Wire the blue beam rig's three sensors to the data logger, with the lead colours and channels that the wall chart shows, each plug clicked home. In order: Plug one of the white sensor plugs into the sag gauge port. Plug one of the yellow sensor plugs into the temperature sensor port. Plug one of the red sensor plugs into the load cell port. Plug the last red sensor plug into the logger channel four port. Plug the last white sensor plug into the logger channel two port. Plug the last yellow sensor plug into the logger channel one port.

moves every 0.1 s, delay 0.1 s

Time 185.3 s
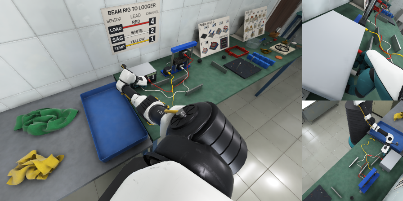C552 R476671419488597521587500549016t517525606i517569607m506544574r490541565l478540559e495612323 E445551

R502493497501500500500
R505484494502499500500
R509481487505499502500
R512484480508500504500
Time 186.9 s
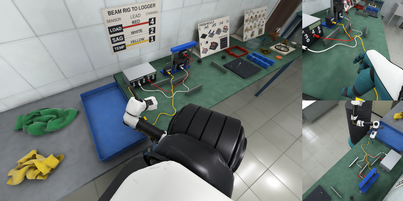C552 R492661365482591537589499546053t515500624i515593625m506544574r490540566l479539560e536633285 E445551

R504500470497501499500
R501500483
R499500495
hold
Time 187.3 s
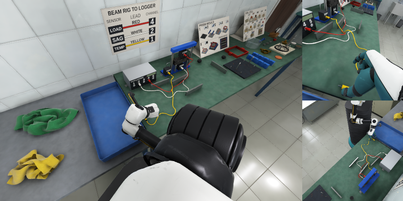C552 R493661354483592534589500545053t515500624i515593625m506544574r490540566l479539560e536635274 E445551

R499499500
hold
hold
R498499499
R497500500
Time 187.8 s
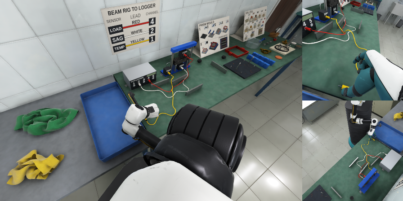C552 R493661354483592534589500545053t515500624i515593625m506544574r490540566l479539560e536635274 E445551

hold
hold
hold
R500505498497497498500
R502513498493495497500
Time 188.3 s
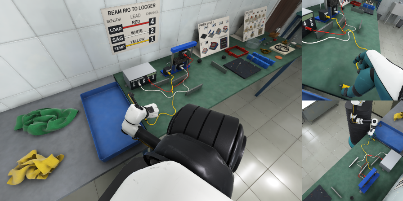C552 R493662354483592534589500545053t515500624i515593625m506544574r490540566l479539560e536635273 E445551

R503519498492495496500
R502521498493496495500
R500520499494498496500
R499516500496499498500i500499500
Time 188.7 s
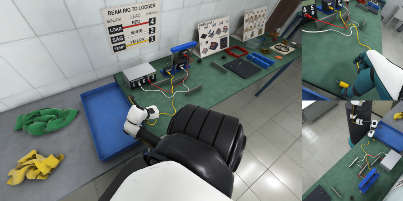C552 R494670353486596523586500551053t515500624i515593625m506544574r490540566l479539560e537634275 E445551

R500509500498502499500t500510501i501490501m500500499r500500499l500500499
R502503499500504499500t500503500i500496499m500500501r499500500l500501500
R502501499500505500500t500503497i500497496m500500501l500501500
R502503499500506500500t500507499i500495500m500499500
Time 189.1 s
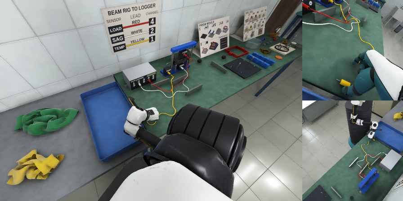C552 R495675353489597520587500549046t515504625i515587626m506544574r490540566l479539559e536635276 E445551

R502504500500506499500t501524499i502479497m500500497r500500497l500500498
R502505500500505499500t501531499i502474495
R502508499499505499500t503543492i504465487m500500497l501500497
R503510500500506498500t504543490m500500497r500500497l501501498
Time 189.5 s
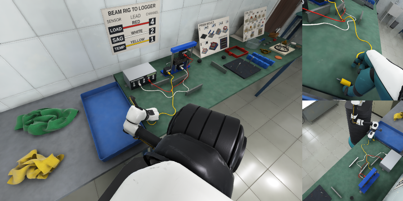C552 R495675354489597521591501542033t515508624i517569622m506544572r490540564l479540558e535635278 E445551

R504511500500506498500t502533490i501491495m500500497l501501498
R503510499500506498500t498482494i498523493m500500502r500500502l500500502
R503511499499506498500t498478485i497527491m500501503r500499503l500500502
R503510499499505498500t497477485i497524492
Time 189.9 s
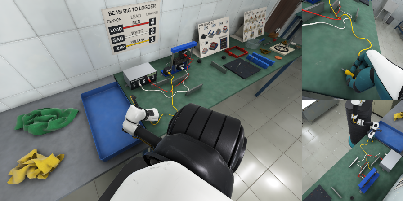C552 R496676354491597522594501534003t518533619i518557613m506544569r490540562l479540556e533635278 E445551

R500504498500505499500t495481489i499506498m500500503r500500502l500500501
R497499496500506499500t497495497i500497502l500499502
R497499496500506499500t500505499i500494502
R497500497500505499500t502512499
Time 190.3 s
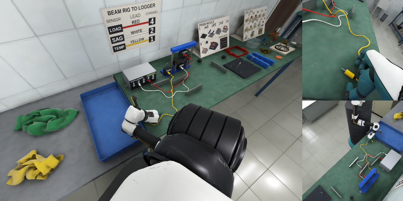C552 R496679352494597521596501526033t515512608i516577606m506544574r490540565l478540559e530635278 E445551

R498500498500505500500t502512499i501495500
R498499498500505500500t501504499i501495500
Rt500501499
Rt500499500
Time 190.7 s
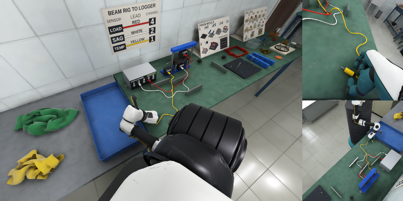C552 R496679352496598522598500519018t517524606i517571607m506544574r490540566l478539560e528636278 E445551

Rt500501500
Rt501500500i500498500
Rt501506498i501492497m500500498r500500498l501500498
Rt500502500i500498500m500500499r500501500l501500500
R499499500i500502501m500500501r500500501
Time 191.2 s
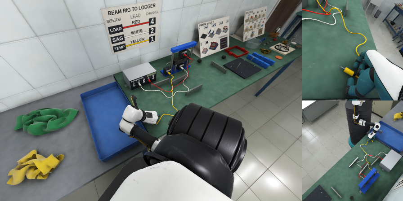C552 R496679351496598522598500518016t517524606i518566607m506544574r490540565l479539559e528636278 E445551

R500499500i499505502m500500501l500500501
Rm500500501
hold
hold
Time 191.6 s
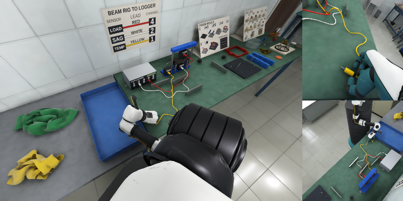C552 R496679352496598522598500518015t517526606i517569608m506543574r490540566l479539560e528636279 E445551

R498499501500502500500
R497499503500503500500
R497500503500503500500
R497501502501502500500
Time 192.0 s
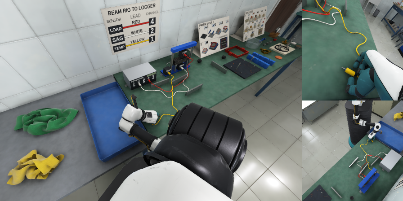C552 R496680352496598522599500515015t517526606i517569608m506543574r490540566l479539560e527636280 E445551

R498501501500501500500
hold
R499501500500500500500t501499501
hold
Rt501505501i501494500
Rt501509500i501494499r500500499
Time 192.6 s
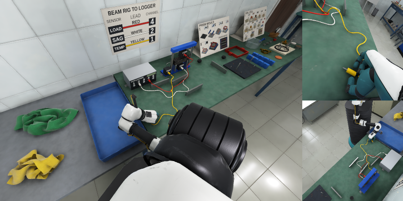C552 R495680353497597522599500514015t517526606i517569607m506543574r490540566l479539560e526636281 E445551

Rt501514495i502487494m500500497r500500498l500500498
Rt503522489i504481488r500500497l501500497
Rt503521488i504481488m500500497r500500497
Rt502516492i503485492m500500497r500500497l501501497
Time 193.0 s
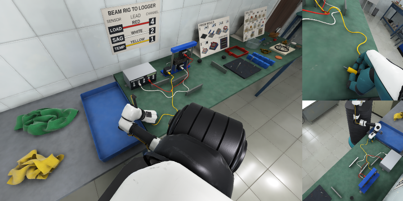C552 R495680353497597522599500514000t518537603i519559604m506543572r490540564l479539558e526636281 E445551

R499497499t501511495i502488495m500500497r500500497
R498490501503498499500t500506497i501491497m500500497r500500497l500500498
R497481504505495499500t500503498i501493497m500500497r500500497l500500498
R496476507507494499500m500500497l500500498
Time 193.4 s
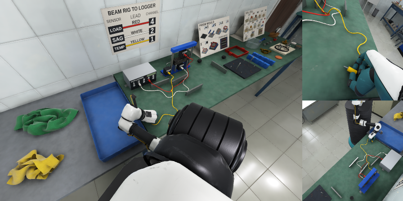C552 R495679353497597524599499515000t518538604i518559606m506544568r490540561l479540555e526636280 E445551

R495475512508493499500t501509496i502490496m500500497r500501497l500501498
R491480520509492500500
R487485530510491500500m500501497l500501498
R484492538510491500500
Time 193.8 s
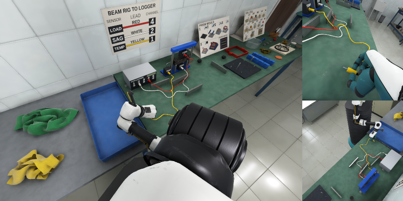C552 R492669360495594534597496525000t518537605i519558606m506544565r490540558l478541553e526636281 E445551

R482496542510491500500r500501499
R482498543510491500500t501511495i501489494l500501499
R482499542510491501500t502513494i502488493r500502499
R481499543510491502500t502514493i503487492
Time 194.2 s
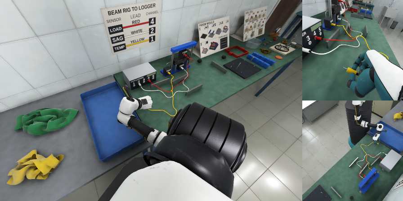C552 R485667378490588546592491537000t518537605i518558607m506545563r490541557l478541551e522634289 E445551

R482498541509491502500t502515492i503485491
R485498535508492502500t502516491i503484490r499501500
R489499527506494502500t502515491
R494499514503497501500t502515492i503485491
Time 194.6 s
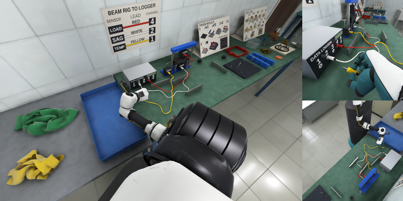C552 R478667396481581555587488548000t518537605i519558607m506545563r490543556l478542551e518632298 E445551

R498498503t502514492
R499498499501499500500t502512494i503487493m500501500
Rt501508497i502491495m500501499r500500499
Rt500505499i501494497
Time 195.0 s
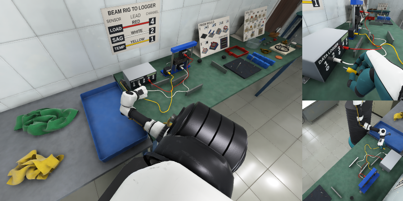C552 R476667400479579557586487550000t518537605i518558607m506545563r490543556l478542551e517631300 E445551

hold
R498500502496501498500
R495501506491502495500t501506497m500500501
R492502509487503492500
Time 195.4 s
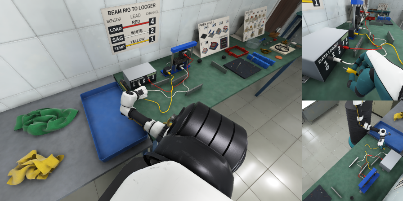C552 R476668401480581555586487550001t517536606i518558607m506546562r490543555l478542550e516631301 E445551

R491503511485503491500i501495497
R491503512485503491500i501494496
R492503512486503492500
R492501511489502494500t501508495i502492495
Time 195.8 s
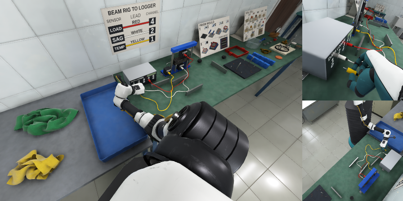C552 R473670405493592538586487549001t518536606i518558607m506546563r490543555l478542550e502624309 E445551

R493499511493501496500t501511494i502490494
R496498506497501498500t501510495i502491495
Rt501506497i501493496
R500498498
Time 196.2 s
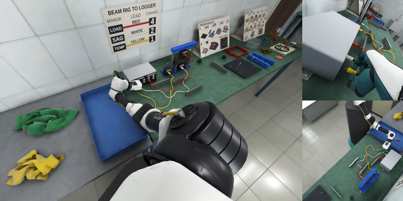C552 R470671409500597526587487548000t518537605i518558607m506546563r490543555l478542550e491616316 E445551

hold
hold
R500498500500499501500
hold
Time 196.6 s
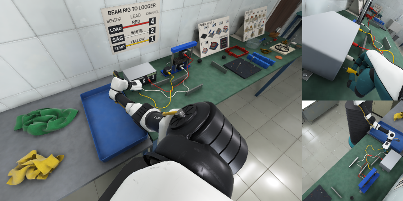C552 R470671409500596526587487548001t518536606i518558607m506546563r490543555l478542550e491616316 E445551

R500497500499499502500
R499497501499499502500
R499497502500499501500
R499498502500499501500
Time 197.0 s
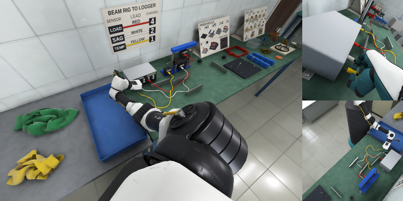C552 R470671410497597525586490550001t518536606i518558607m506546563r490543555l478542550e492616317 E445551

R498498503
R497497504
hold
Rt501508496i502491495
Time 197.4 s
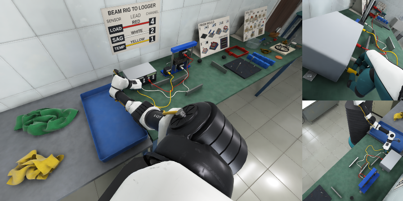C552 R469671412496597525586491550001t518536605i518558607m506546563r490543555l478542550e490614318 E445551

Rt501510495i502490494
Rt502512494i503488493
R499498500t502516492i503485490
R497498501t504521487i503479484
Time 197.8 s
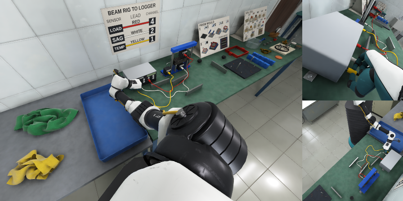C552 R469671412496597525586491550000t518537605i521559607m506546563r490543555l478542550e490614318 E445551

R494497502500501501500t504521487i499478482
R495498502t506522486i503477482
R496498503501501500500i505478483
R496498503500502500500
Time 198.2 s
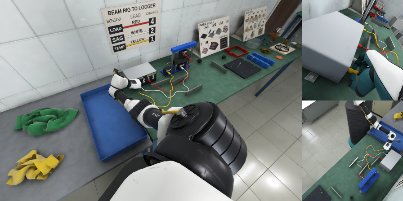C552 R468671413496597525587491549000t516538605i518559607m506546563r490543555l478542550e488612320 E445551

R495497504500502500500
R495497504
R494498504501501500500
hold
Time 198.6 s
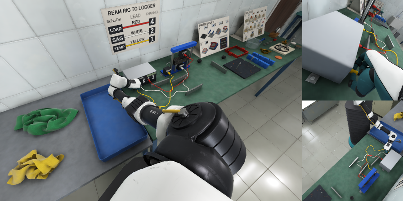C552 R467672414497597525588491547000t515538605i518559607m506546563r490543555l478542550e484609322 E445551

R495497504
hold
hold
hold
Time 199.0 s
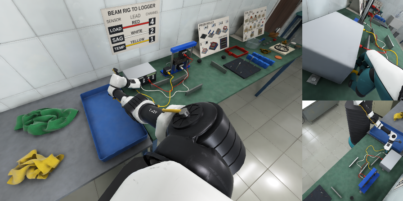C552 R467671415497597526588490546000t515538605i518559607m506546563r490543555l478542550e483607323 E445551

R498498499500499501500
R500498497500498501500
R501498496500498500500
R502498495499498499500
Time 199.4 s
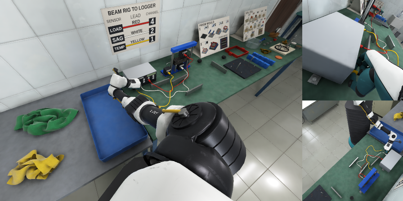C552 R467671414496597526588491547000t516538605i518559607m506546563r490543555l478542550e485609321 E445551

R502498495t506518490i505480486m500500499
Rt505517491i504481487
Rt505519489i505479485
Rt505522487i506478483
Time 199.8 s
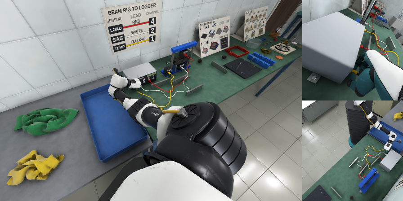C552 R468671413496597525587491549000t518538605i518558607m506546562r490543555l478542550e487611320 E445551

Rt504517491i504482488
R500498498t501506497i501493496
R499498499t500499500i500501500
Rt500496501i500503500
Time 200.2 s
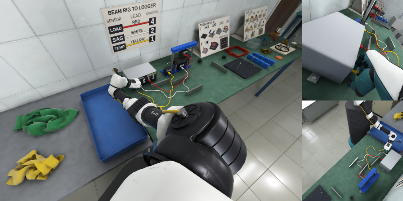C552 R467671414496597525587491549000t517537605i518559607m506546562r490543555l478542550e487611320 E445551

R500499499t501495501i500505500
Rt500490500i499509500m500499505r500498504l500498503
Ri499509500m500499506r500499503l500499503
Rt499494500m500498508r500498507l501498506
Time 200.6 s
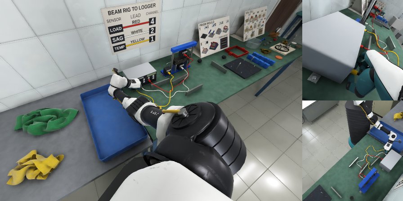C552 R467672414496597525587491549011t518529606i518565607m506545564r490542557l478541552e486610321 E445551

Ri499505501m500499507r500499504l501499503
R503496498501500500500l501498504
R505489495502499501500m500500504r500500502l501499503
R507482490503498502500i499502501r500500502
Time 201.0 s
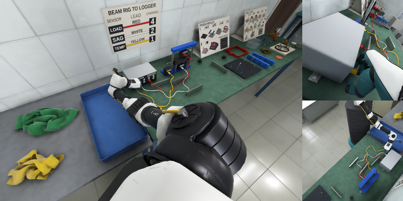C552 R468671414496597526587490549016t517526606i517570608m506543572r490540562l479539557e487610320 E445551

R510482483506498505500i500499500r500500502
R512486478508499507500i500498500r500500502l500500501
R514489474510499508500t499493500i499506499r500500502
R517487471511498509500t498485509i498516512
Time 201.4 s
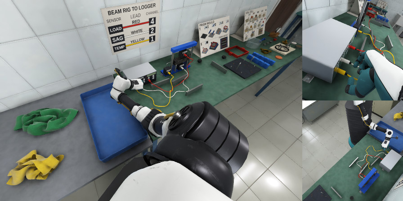C552 R471664407488593535586493550017t517525606i517570608m506543574r490540565l479539559e501622313 E445551

R521486468512497510500t498484512
R525480468511496510500
R529473468510495510500
R527472473508496509500t499498502
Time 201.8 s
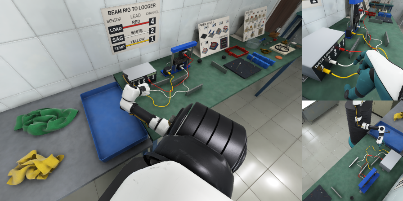C552 R481657394473583549585496553041t515509618i515586620m506543574r490540566l479539559e524630301 E445551

R521478478505496507500t500499501
R511486487503497504500
hold
hold
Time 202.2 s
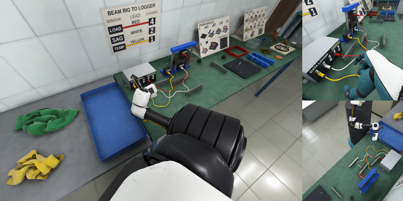C552 R487649386463576553582500557042t515507619i515586620m506543574r490540566l479539559e546626298 E445551

hold
hold
hold
hold
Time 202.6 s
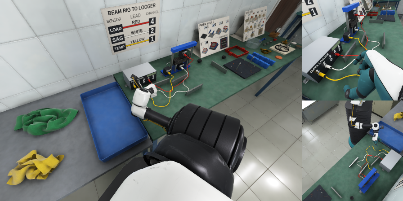C552 R488649386463577553582500557043t515507619i515586620m506543574r490540566l479539559e547626298 E445551

hold
hold
hold
hold
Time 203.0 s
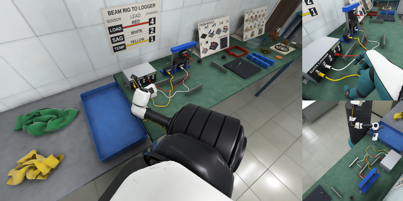C552 R488649386463577553582500557043t515507619i515586620m506543574r490540566l479539559e547626298 E445551

hold
hold
hold
hold
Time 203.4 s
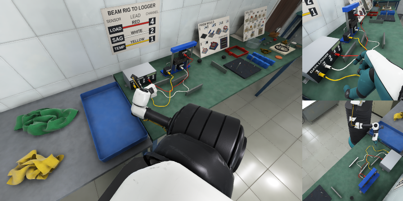C552 R488649386463577553582500557043t515507619i515586620m506543574r490540566l479539559e547626298 E445551

done
